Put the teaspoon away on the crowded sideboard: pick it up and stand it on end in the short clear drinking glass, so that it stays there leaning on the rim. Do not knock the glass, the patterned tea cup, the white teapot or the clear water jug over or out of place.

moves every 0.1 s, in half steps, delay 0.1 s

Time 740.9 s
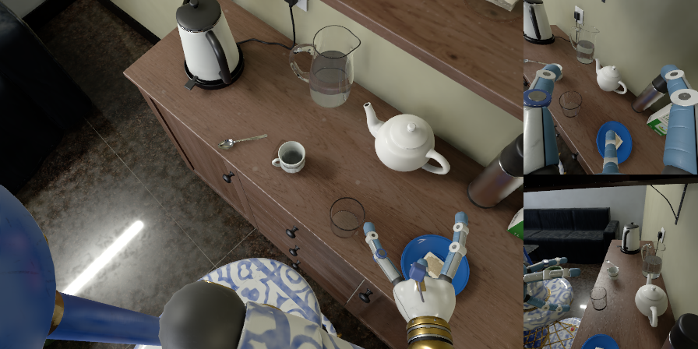C566 R548679293512535593596519481142t500418647i571541647m429541647e472617256

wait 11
Re497500490
hold
Re495500483
hold
R500498500e494502481
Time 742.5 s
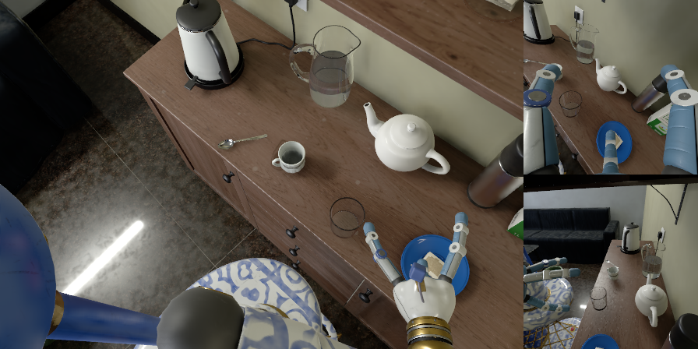C566 R548679293512535593596519480142t500418647i571541647m429541647e472617254

Re493502477
Re493502477
Re493502477
Rt500501500i499500500m501500500e493502475
R500502513498500501500t500507500i494497500m506497500
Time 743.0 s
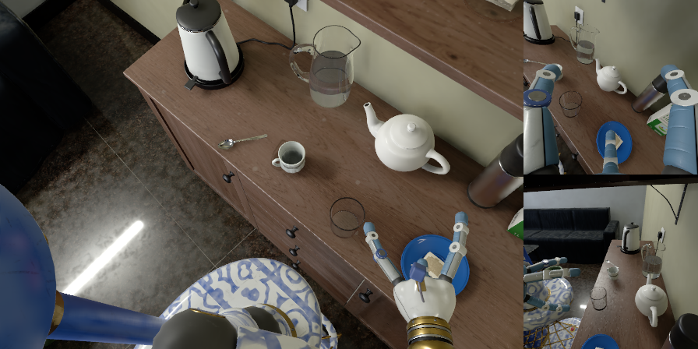C566 R548679293512535593596519481142t500418647i571541647m429541647e470618248

R498508530494502500500t500512500i490494500m510494500
R492512550490502501500t500511500i490494500m510494500
R487516569488502502500t500509499i491495499m509495499
R482520585486504502500t500506500i491495500m509495500
R476522595482504503500t500505500i491494500m509494500
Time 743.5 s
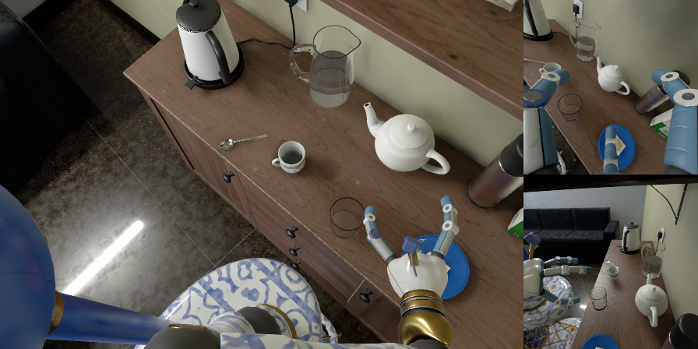C566 R547681303512541590596518479121t500431647i559534647m441534647e467618245

R471520598482506501500t500505500i490494500m510494500
R469518599485506500500t500507500i490494500m510494500
R465516598490506501500t500508500i490494500m510494500
R460516597492508500500t500508500i490494499m510494499
R453516595496510499500t500508500i490494496m510494496
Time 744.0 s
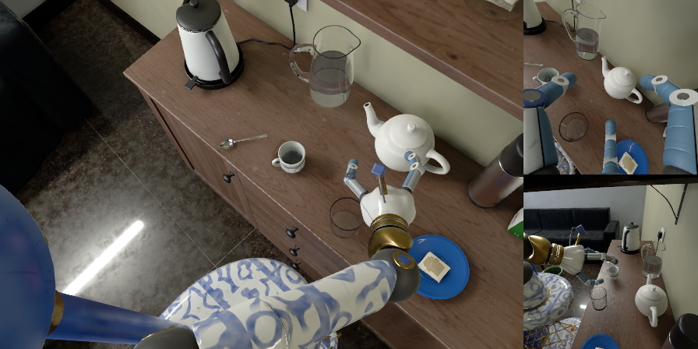C566 R539687329515553583594517472093t500441647i545526647m455526647e464619244

R448518591498512499500t500508500i490494491m510494491
R442522586498512501500t500509500i489494488m511494488
R437528582497514503500t500510498i490494490m510494490
R431534577493516504500t500512493i490495494m510495494
R429538571491516505500t500512488i491495497m509495497
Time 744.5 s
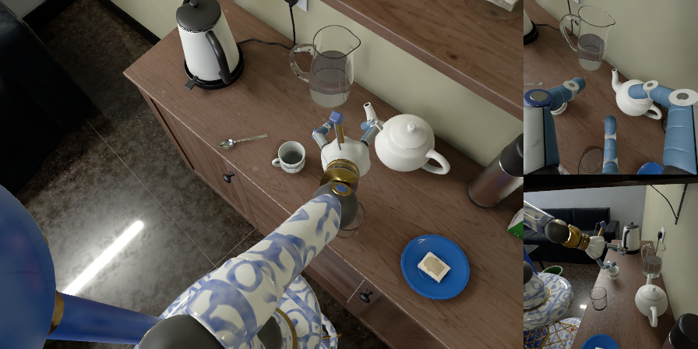C566 R526693354524557578591516461059t500454646i529516635m471516635e467618248

R428538567489516505500t500512488i491495499m509495499e537496545
R425538562485514505500t500510492i495497499m505497499e538500556
R420530560482514503500t500508497i496497500m504497500
R416520561482514501500t500506499i497498500m503498500
R416516563482512501500t500505500
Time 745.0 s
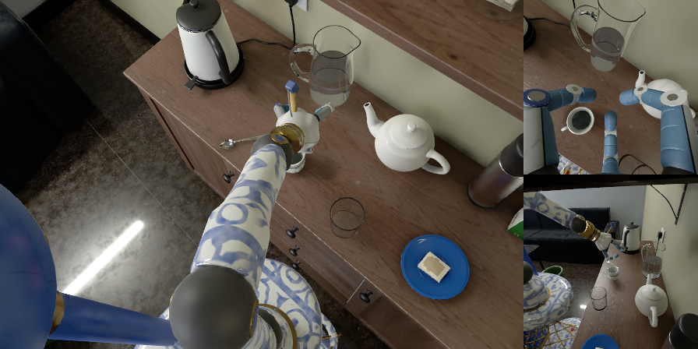C566 R506704372532568566583513446031t500472633i518511633m482511633e475618262

R418518562479512500500t500505500
R425532556477514499500t500507500
R435552549477514499500t500503499i497499499m503499499
R447568539475514499500t500501500i499500500m501500500
R456578528475516499500t500500499
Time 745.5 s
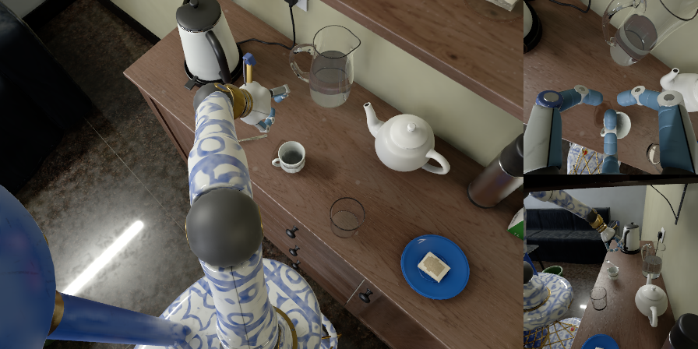C566 R486712387540579546575500434021t500480633i516509633m484509633e476624288

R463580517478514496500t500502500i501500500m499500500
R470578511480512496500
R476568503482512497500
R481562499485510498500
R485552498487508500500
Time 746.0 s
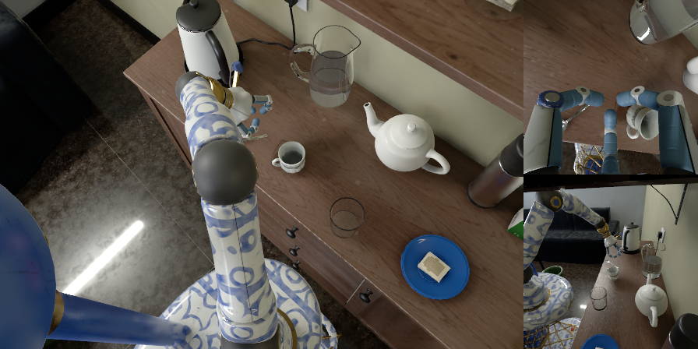C566 R476733391547586522566483426020t500482632i516509632m484509632e472638311

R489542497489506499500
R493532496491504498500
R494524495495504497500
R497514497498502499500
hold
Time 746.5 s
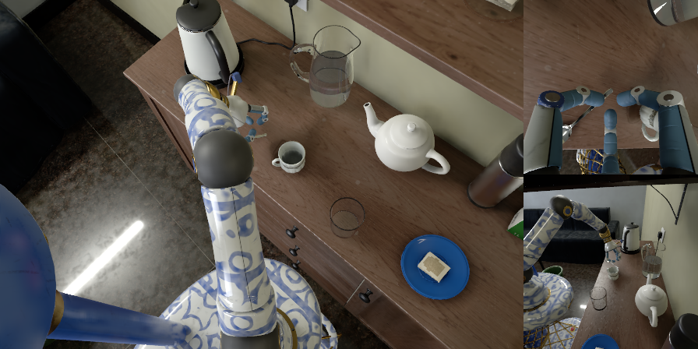C566 R473744390549586511561475425020t500482632i516509632m484509632e470646319

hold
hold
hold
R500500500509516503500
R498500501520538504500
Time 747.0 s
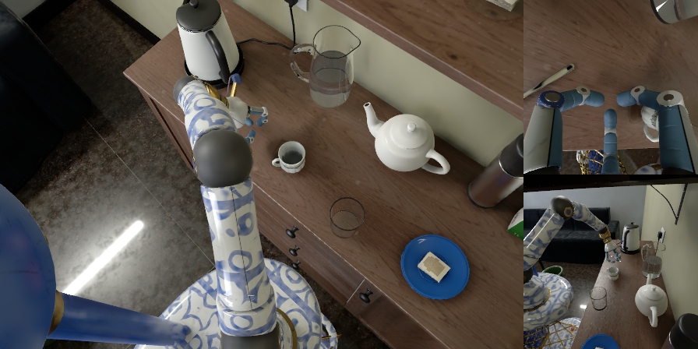C566 R473745390549587511561475425020t500482632i516509632m484509632e469647320

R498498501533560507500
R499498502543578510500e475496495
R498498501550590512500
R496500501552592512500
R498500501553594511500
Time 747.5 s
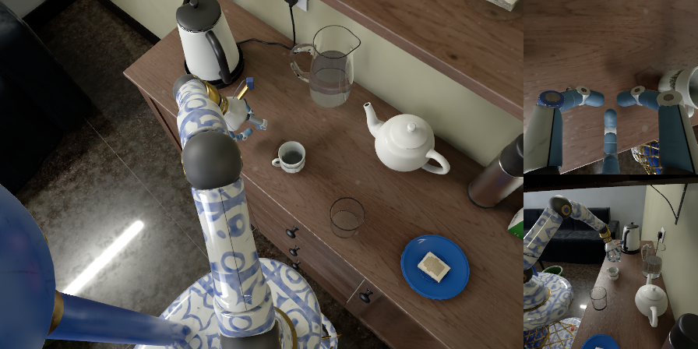C566 R473745390549587510507508401020t500482632i516509632m484509632e465646319

R498500501552592512500
R498500501547584511500
R497498503540572509500
R490498509529554508500
R482498518523540506500
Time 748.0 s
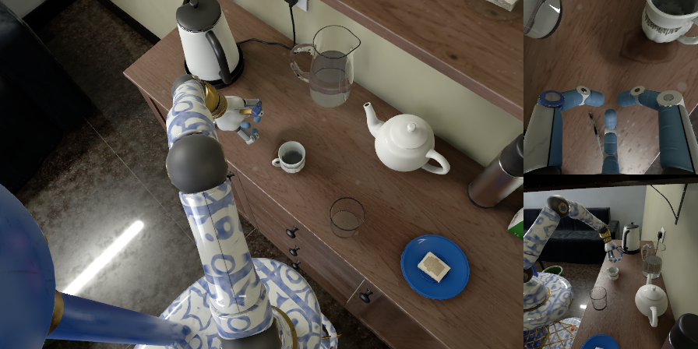C566 R472745391549586511435545438020t500482632i516509632m484509632e459646318

R473498527518534505500
R467500529518532503500
R469504528515528502500
R474506525513522502500e491528517
R482506518509516503500
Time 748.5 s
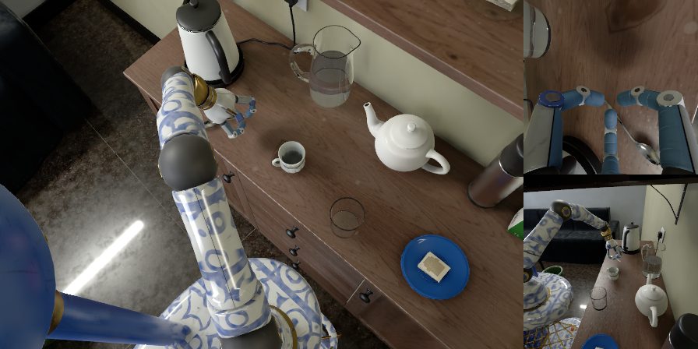C566 R465745397549586510418550472020t500482632i516509632m484509632e454652322

R489504512507510502500
hold
hold
R500498500
hold
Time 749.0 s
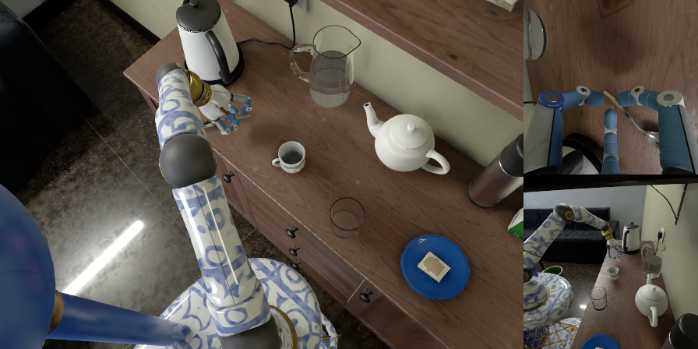C566 R462746400549586511416550482020t500482632i516509632m484509632e453656324

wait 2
R500502500
R500506500500502500500
R501510502
R501510502500502500500
R501510502
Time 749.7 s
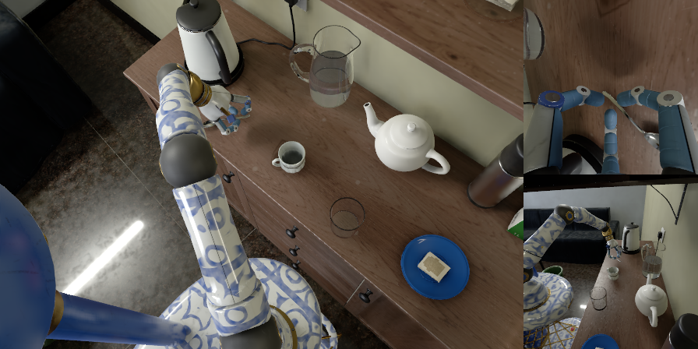C566 R462747401549586510415550482020t500482632i516509632m484509632e453657324

R501510502500502500500
R501510502e509510510
R499510504e511510509
R499508504e507508508
R499508504
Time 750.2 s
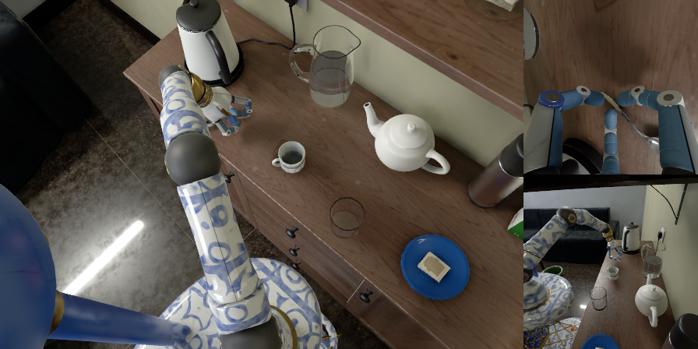C566 R462750402549586510415550483020t500482632i516509632m484509632e454659326

R501508504
R501508504
R499508504
R499508504
R500508506
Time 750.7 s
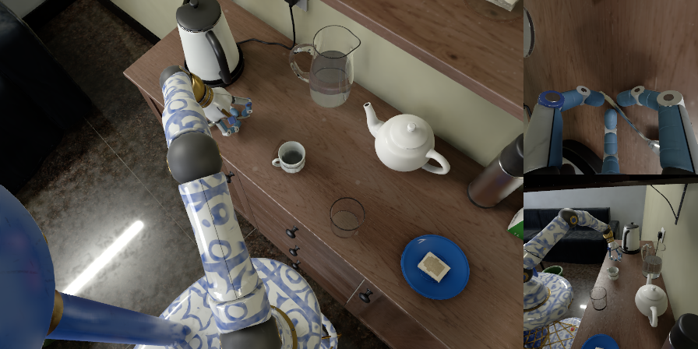C566 R462752403549586510415550483020t500482632i516509632m484509632e454661327

R500506506
R499508504
R499508504
R500500500i500501501
R501498498m499502501
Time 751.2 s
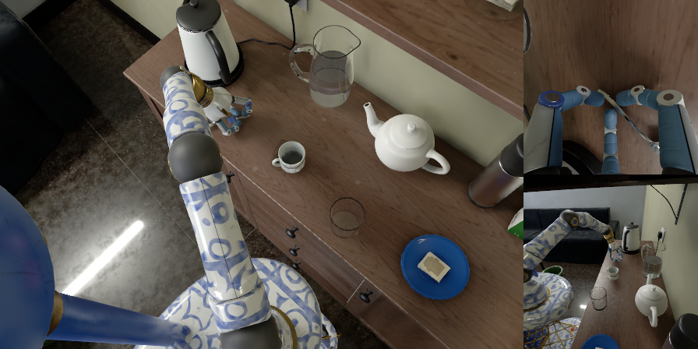C566 R462754404549586510415550483019t500482632i516507632m485508632e454664329

Ri500502501
hold
Rm500500501
Ri501502501
Rt500501501i499500501m501499501
Rt500505500i496498500m504498500
R502502499m504498500
R502504499t500505500i496497500m505498500
R500504500t500504500i496498500m504498500
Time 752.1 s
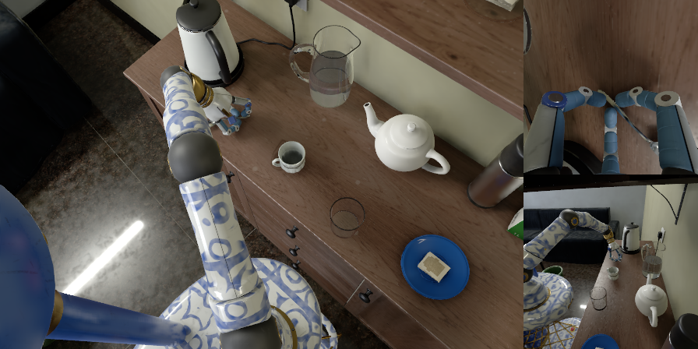C566 R462754404549586510415550483013t500485633i513507632m487507633e454663328

Rt500504500i496498500m504498500
R500504500t500504500i496498500m504498500
Rt500505500i500501500m500501500
Rt500505500m500501500
Rt500501499i498501499m502500499
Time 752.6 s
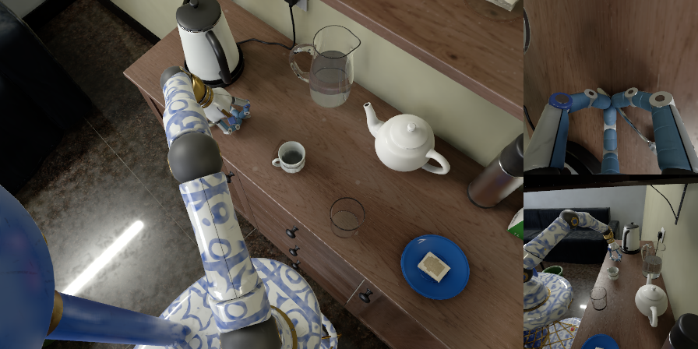C566 R461754404549587510415550483004t500492633i510504633m490504633e454663328

Rt500500498i495499498m505499498
R502498499t500502497i493497496m507497496
R502490499t500504497i491496495m509496495
R504476499m509496494
R503464497
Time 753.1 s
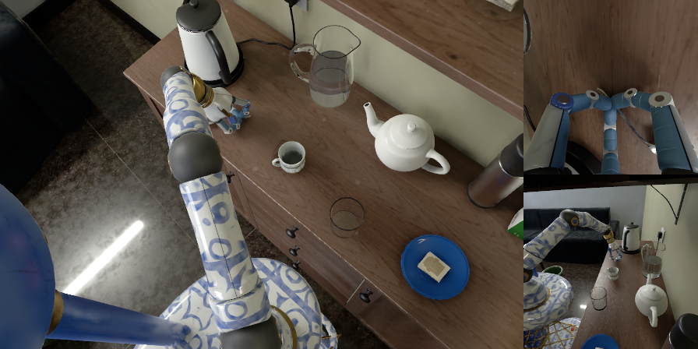C566 R462753404549587510415550483002t500493631i509504632m490504633e454663328

R508452491
R514440483i493497495
R525426472501504498500
R536418460502506491500t500501499i495498496m506498495
R546420451500508487500i495498497m505498496
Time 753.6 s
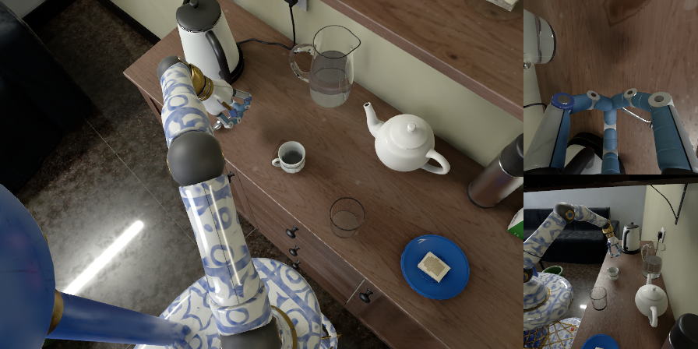C566 R465739400550586510415551484001t500494630i509504632m491504633e457652322

R552426443500512487500
R558434437502514485500
R560442434501514483500
R563448431499514482500
R565454430498514480500
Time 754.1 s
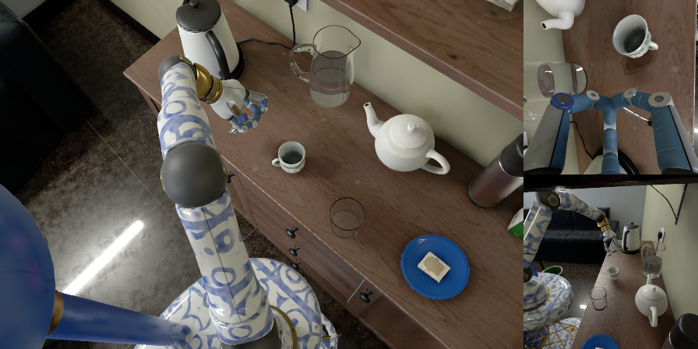C566 R480720384561579506421561494001t500494630i509504632m491504633e461637308

R568460427500516479500
R569464425500518479500
R567468426498518480500
R569472425498516478500
R571476424498516480500
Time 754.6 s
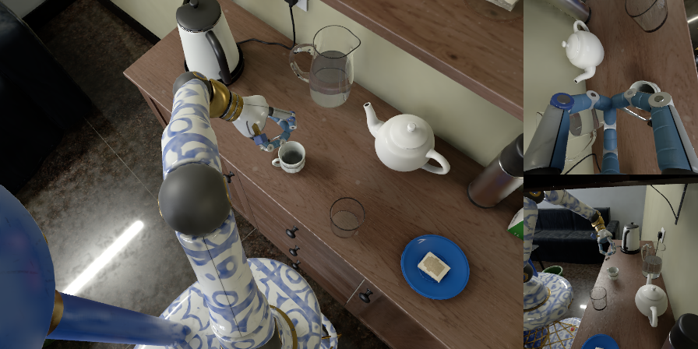C566 R498709364574567496433574504001t500494630i509504632m491504633e465628296

R571480424496516480500
R571484424496516480500
R573486424497514482500
R575488421497514484500
R575490421495512485500
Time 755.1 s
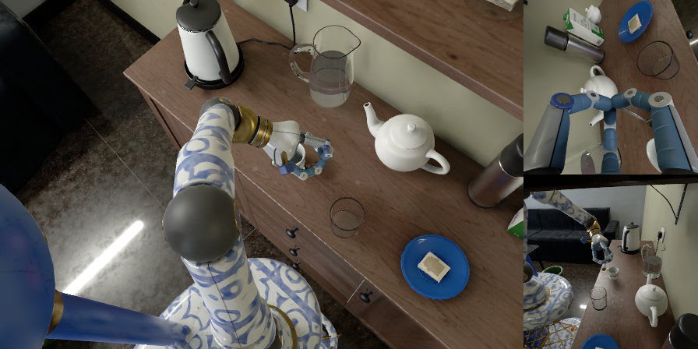C566 R518703342583553485448585510001t500494630i509504632m491504633e469623286

R568494427496510487500
R558496437497508490500
R548498450498506494500
R540500459t500501500
R529500471
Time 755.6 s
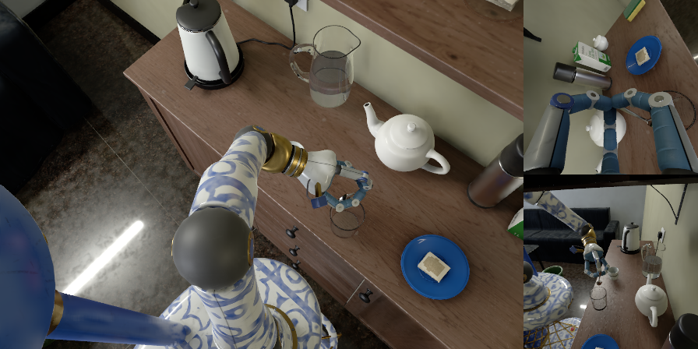C566 R535702324587544476457590512001t500494630i509504632m491504633e474620278

R519500480
R509500489
hold
hold
R498514501499500498500
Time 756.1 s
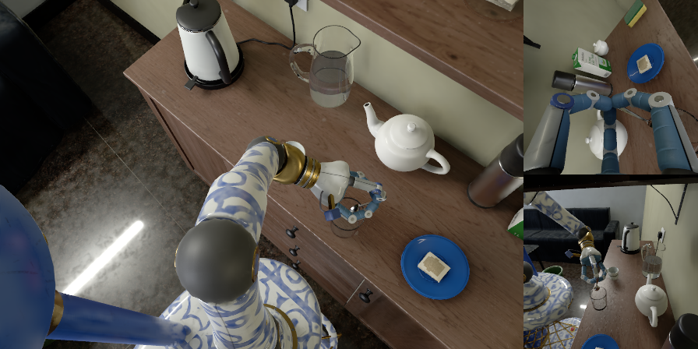C566 R539702319587544476458590512001t500494631i509504632m491504633e475619274

R496532501
R494546502499500498500
R494554500e485516548
R492558500
R492556502
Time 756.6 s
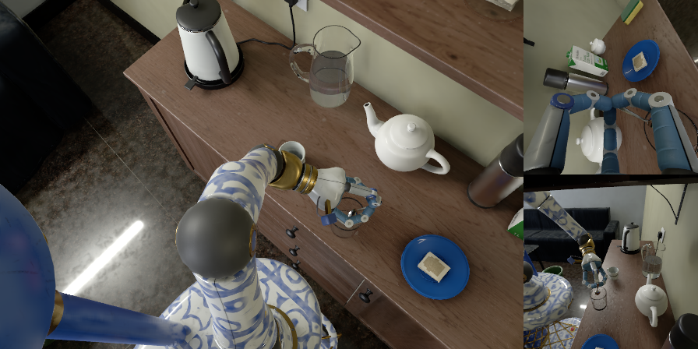C566 R538711319587542476459591511001t500494631i509504632m491504633e473622283

R494550502
R496542501
R496534499
R496526499
R496518501
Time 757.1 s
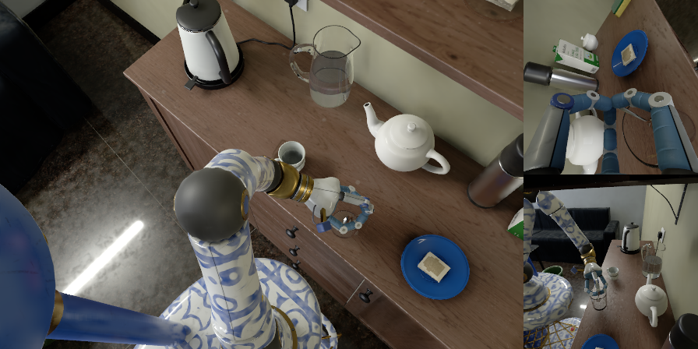C566 R536724319587542476460591511001t500494631i509504632m491504633e471627295

R498512501
hold
hold
hold
Rt500498502i498500499m503500499
R500498500t500486508i509506505m492506505
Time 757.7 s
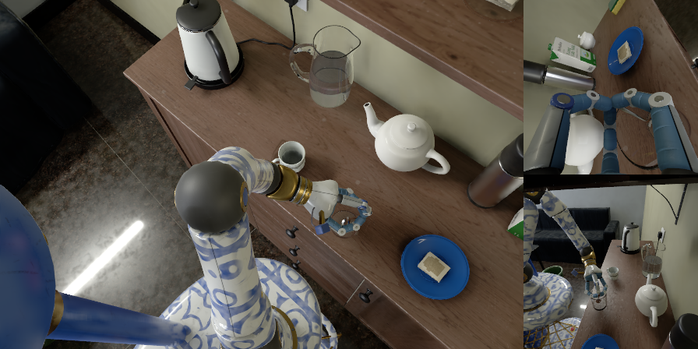C566 R536727319587542476459591511001t500494631i509504632m491504633e470628297

R500496500t500474512i522514510m478514510
R500494500t500473511i526516510m474516510
R500492500t500478505
R498490501m489506502
R494486502
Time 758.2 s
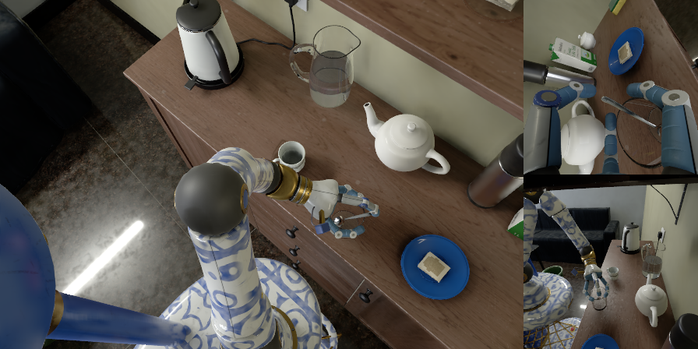C566 R536726319587543476459591511055t500466643i532518643m469518643e470628296

R490484503
R485478505t500498500
R478472504
R471464507501500504500
R461456510503500510500
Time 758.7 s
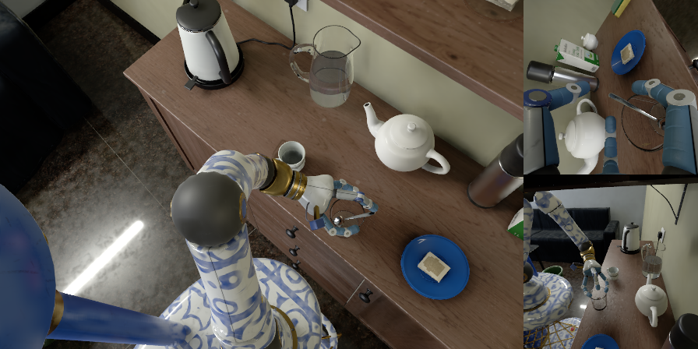C566 R532720320587543476459590511066t500459643i535521644m464520644e470625291

R453452512505500515500
R448450514504500522500
R452456512504500522500
R457464511505500517500
R467472510503502511500
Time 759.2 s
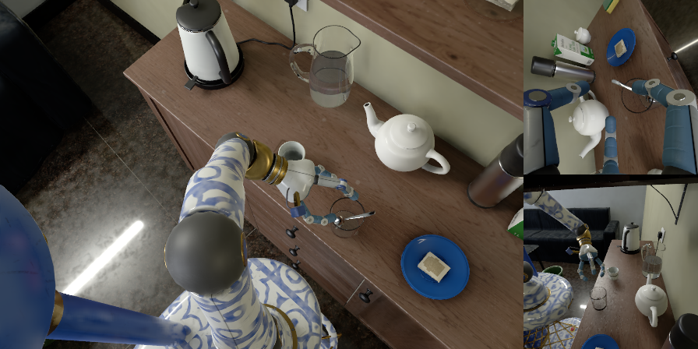C566 R520708324580556479446583515066t500459643i535521644m464520644e472620276

R477480507500502508500
R489490503
hold
hold
hold
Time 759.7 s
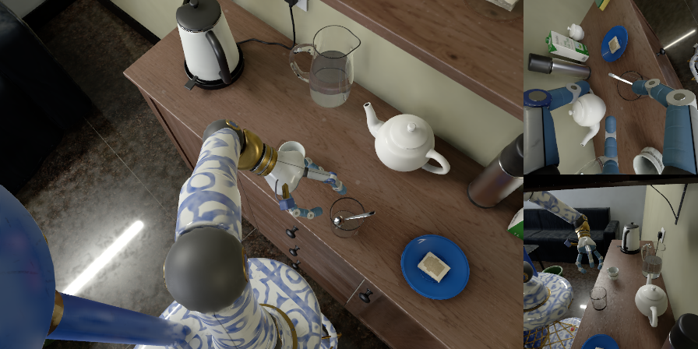C566 R514704325576562479440579516066t500459643i535521644m464520644e472619272

hold
hold
hold
R500500500
hold
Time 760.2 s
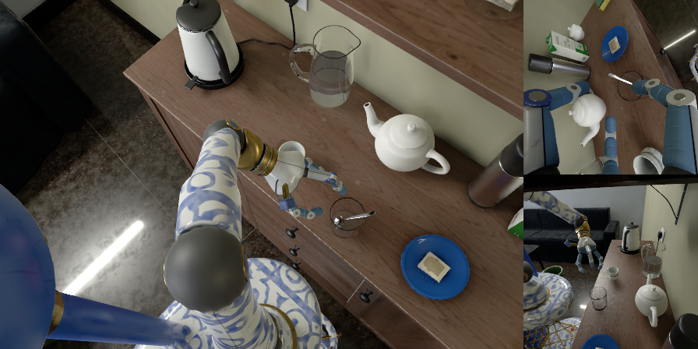C566 R514704325576562479441579516066t500459643i535521644m464520644e472619272

hold
hold
hold
hold
hold
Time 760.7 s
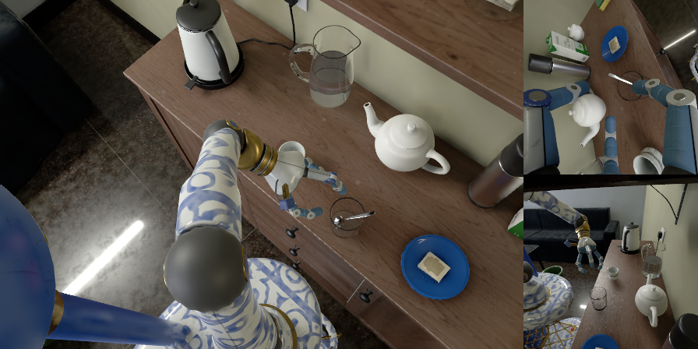C566 R514704325576562479441579516066t500459643i535521644m464520644e472619272

done
